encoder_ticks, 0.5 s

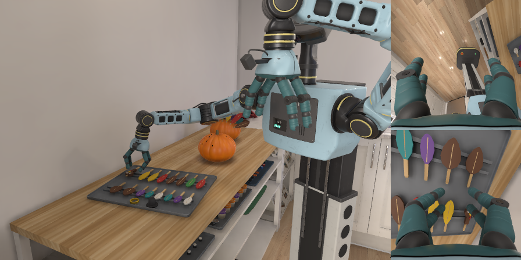R joints 13 66 -7 83 64 -80 35, 476 -546 96, 22 -6 -97, 76 -62 21, 41, tips 19 -27 132, 19 30 132, -19 30 132, -19 -29 132. L joints 151 39 -127 85 -48 102 -54, 449 238 458, 0 0 -100, 0 -100 0, 112, tips 19 66 131, 19 -66 131, -19 -66 131, -19 66 131. Torso joints 760. Base. Camera 907 668 587, -51 -82 -25, -85 53 -1
2195,2803,1966,2990,2771,1136,2447,41,19,-27,132,19,30,132,-19,30,132,-19,-29,132,3763,2497,609,3019,1506,3208,1428,112,19,66,131,19,-66,131,-19,-66,131,-19,66,131,760,0,0,2048

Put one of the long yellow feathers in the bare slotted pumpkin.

2275,2789,1927,2783,2779,1034,2429,33,19,-25,131,19,25,132,-19,25,132,-19,-25,132,3762,2497,609,3018,1506,3209,1428,112,19,66,131,19,-66,131,-19,-66,131,-19,66,131,760,0,0,2048
